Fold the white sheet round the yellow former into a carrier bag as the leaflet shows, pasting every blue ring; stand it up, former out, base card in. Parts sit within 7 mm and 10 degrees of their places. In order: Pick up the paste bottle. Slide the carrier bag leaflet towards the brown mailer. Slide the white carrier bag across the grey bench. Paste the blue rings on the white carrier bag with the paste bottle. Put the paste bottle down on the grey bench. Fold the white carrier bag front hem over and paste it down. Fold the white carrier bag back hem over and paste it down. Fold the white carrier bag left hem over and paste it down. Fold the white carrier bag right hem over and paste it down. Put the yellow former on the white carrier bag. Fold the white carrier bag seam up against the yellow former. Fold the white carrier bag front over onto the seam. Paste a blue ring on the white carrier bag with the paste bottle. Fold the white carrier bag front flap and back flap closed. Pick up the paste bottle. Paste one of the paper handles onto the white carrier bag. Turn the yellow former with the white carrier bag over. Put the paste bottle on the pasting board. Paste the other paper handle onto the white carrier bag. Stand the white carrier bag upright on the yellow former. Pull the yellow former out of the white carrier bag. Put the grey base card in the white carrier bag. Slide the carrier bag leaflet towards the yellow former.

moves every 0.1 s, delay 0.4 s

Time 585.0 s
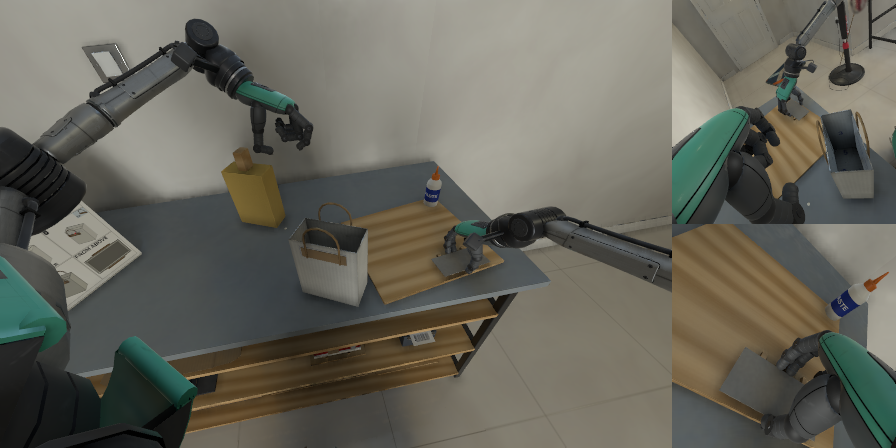C541 R568626357500600500472500596053t515512625i524579626m506580625r490541560l478541554e591552256 L472556369509597476401510504030t516484607i516423608m506456574r490460566l478461560e405533314 E530534

R500490499l500499504
R500490499r500500504
Rr500500502l501500502
Rr500500502
hold
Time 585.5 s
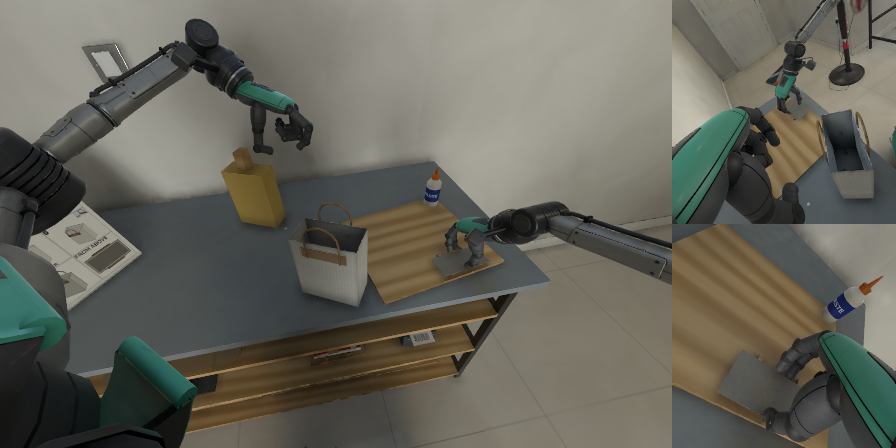C541 R568623357500600500472499596046t515516624i524577625m506578625r490541561l478540556e592550256 L472556369509597476401510504030t516484607i516423608m506456574r490460566l478461560e405533314 E530534

R500499500r500499501l500500501
Rr500499501
hold
hold
hold
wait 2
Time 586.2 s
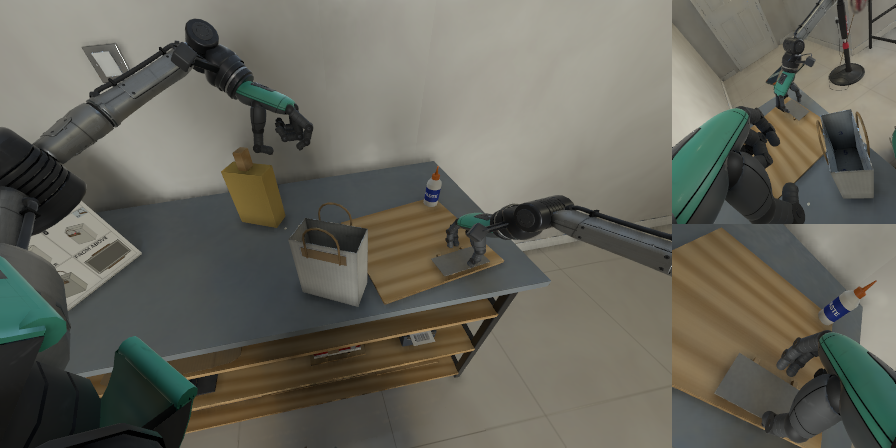C541 R569621357500600500472500596050t515514624i524579625m506579625r490540566l478540559e593549255 L472556369509597476401510504030t516484607i516423608m506456574r490460566l478461560e405533314 E530534

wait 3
R501501499t500496500i500504500m500504500
R501502498501499500500t500491500i500509500m500509500
R501503498
R502504498501499500500
R502509499
R500513499501500501500
R499512500
R500507500
R500504500
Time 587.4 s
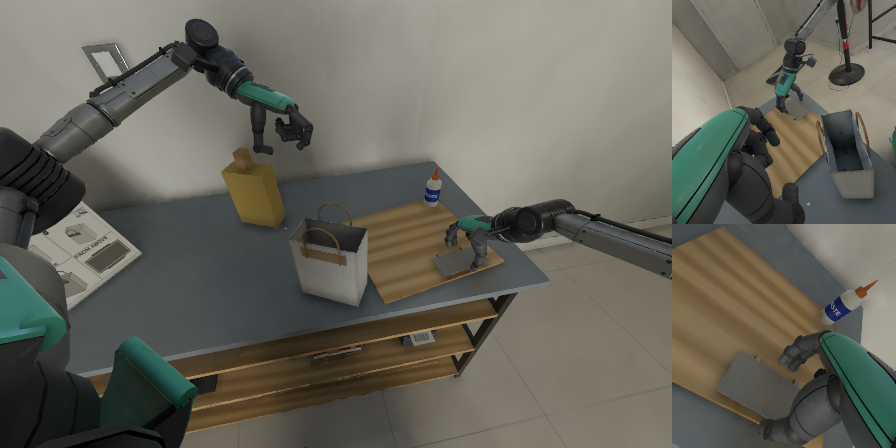C541 R569623357500600502471498596068t515505625i524588625m506588625r490540566l478540559e593551255 L472556369509597476401510504030t516484607i516423608m506456574r490460566l478461560e405533314 E530534

R500504499
hold
hold
hold
hold
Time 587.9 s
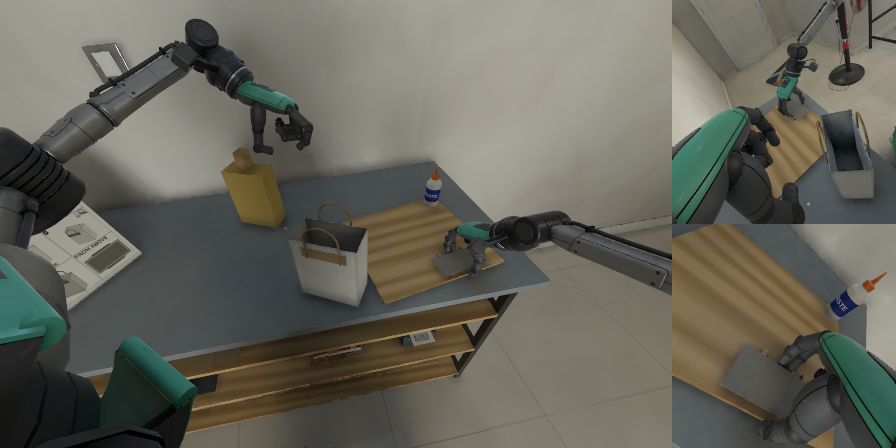C541 R569628357499600502471497596068t515505625i524588625m506588625r490540566l478540559e592554255 L472556369509597476401510504030t516484607i516423608m506456574r490460566l478461560e405533314 E530534

R500499500t500503500i500497500m500497501
Rt500505500i500494500m500495500
Rt500505500m500495500
Rt500504500i500495500m500495500
Rt500504500i500496500m500496500
Rt500504500
Rt500503500i500499500m500499500
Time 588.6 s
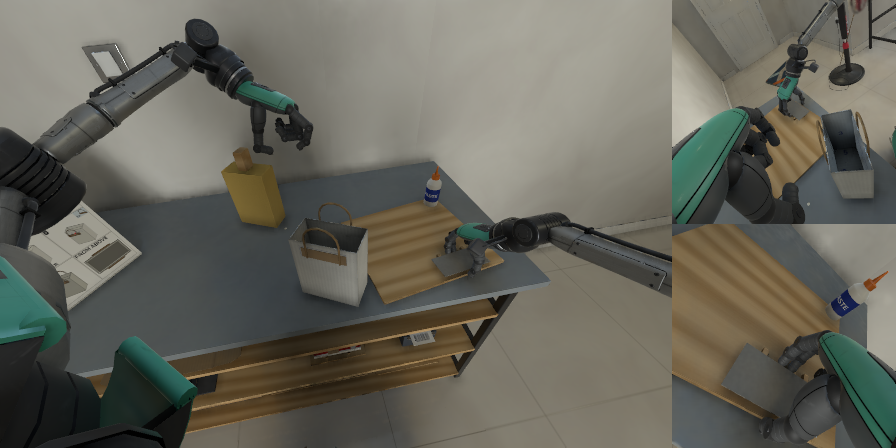C541 R569628356499600502471497596059t515509625i524583625m506584625r490540566l478540559e592553254 L472556369509597476401510504030t516484607i516423608m506456574r490460566l478461560e405533314 E530534

Rt500505500i500499500m500499500r500500497l501500498
Ri500497500m500498500
Rt500505500r500500497l501500497
Rm500497500r500500497
Rl500500498
hold
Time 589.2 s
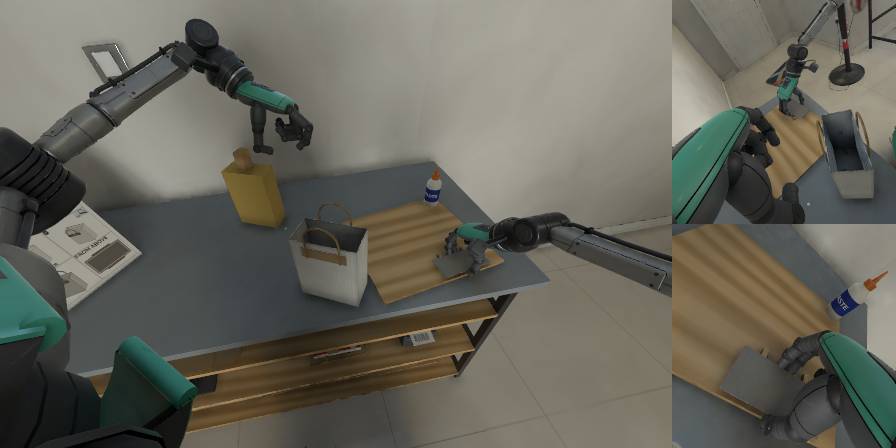C541 R569628357499600502471497596055t515511625i524581625m506582625r490540564l479540558e592553255 L472556369509597476401510504030t516484607i516423608m506456574r490460566l478461560e405533314 E530534

Rr500501499l500501499
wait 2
R500498500
R500497500
R500494500
R500493499
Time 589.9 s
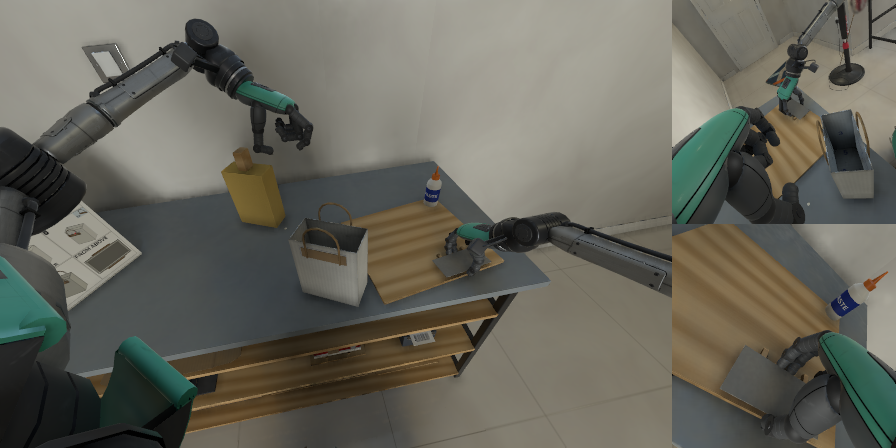C541 R569628357499600503471497596055t515511625i524581625m506581626r490541560l479541555e592553254 L472556369509597476401510504030t516484607i516423608m506456574r490460566l478461560e405533314 E530534

R500491499
R501491500
R500489500
R500489500t501505500m500498499r500501499l500500499
R500492500
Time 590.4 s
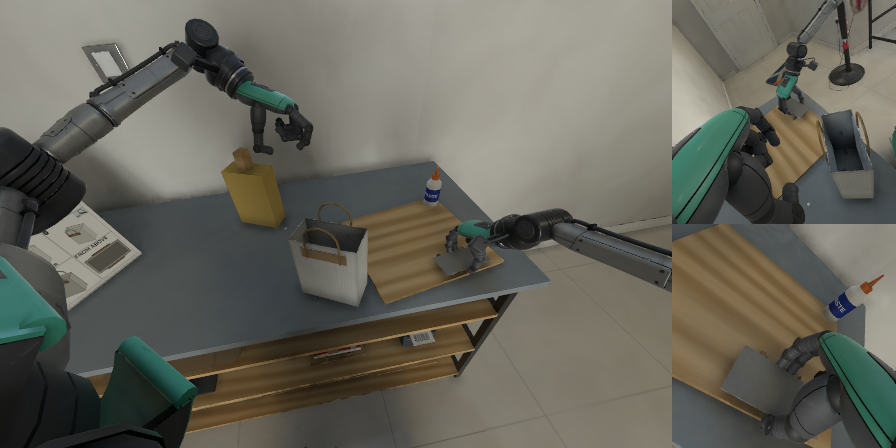C541 R569624356499600502471497596055t515511625i524581625m506581626r490541560l479541555e593552254 L472556369509597476401510504030t516484607i516423608m506456574r490460566l478461560e405533314 E530534

Rt500505500i500497500m500497500
Rt500499500i500501500m500500501r500499503l500499502
hold
Rm500501500
Rr500500502l500500502
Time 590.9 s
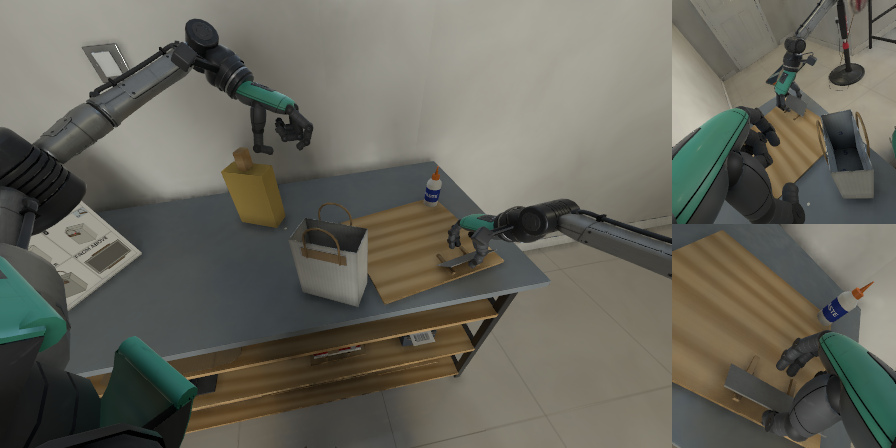C541 R569621356499600502471497596047t515516625i524578625m506578625r490542560l478541554e594550254 L472556369509597476401510504030t516484607i516423608m506456574r490460566l478461560e405533314 E530534

Rr500500502
Rr500500502
Rr500500502l501500502
hold
hold
hold
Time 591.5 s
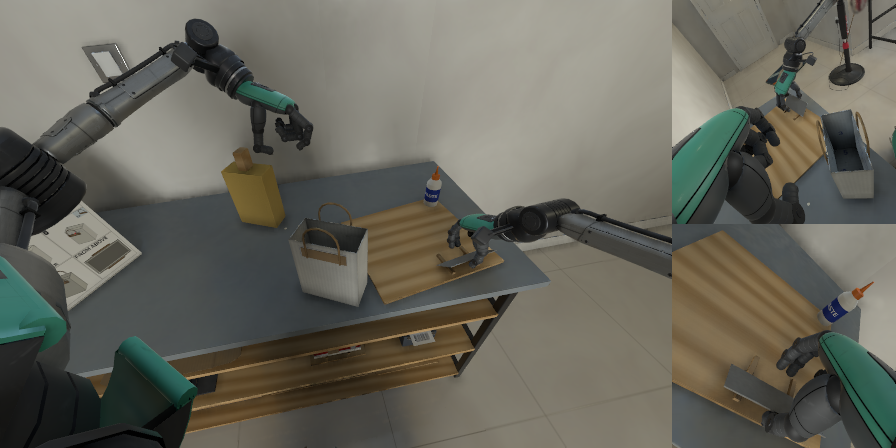C541 R569621356499600502471497596050t515514625i524579625m506579625r490541565l479540558e594550254 L472556369509597476401510504030t516484607i516423608m506456574r490460566l478461560e405533314 E530534

hold
Rl500499501
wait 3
R500499501t500505500i500495500m500495500
hold
R500499501500499500500t500505500i500495500m500495500
R500499502499499500500t500505500i500495500m500495500
Rt500505500i500495500m500495500
R499499502t499505500i500495500m500495500
R500499501t499505500i500495500m500495500
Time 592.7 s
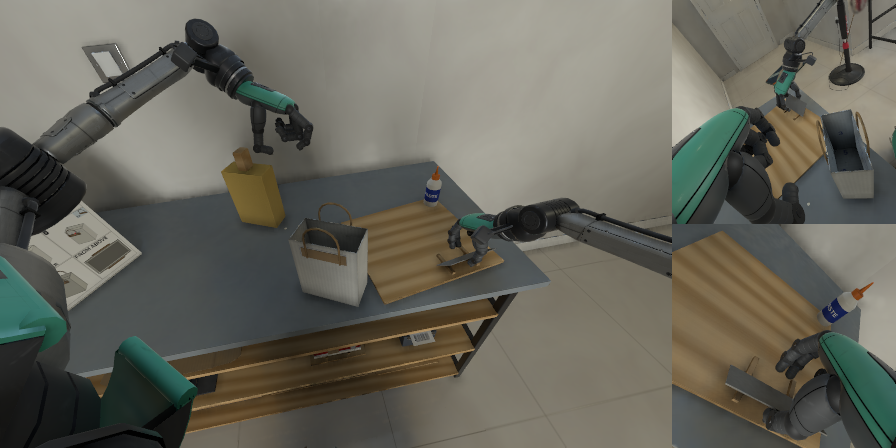C541 R569621357499600502471497596041t515519625i524574625m506574625r490541566l479539560e594550254 L472556369509597476401510504030t516484607i516423608m506456574r490460566l478461560e405533314 E530534

R500498502500499499500t500505500i500495500m500495500
Rt500506500i500495500m500495500
R499499502499499500500t500506500i500495500m500495500
R499499502t500505500i500495500m500495500
Rt500506500i500495500m500495500
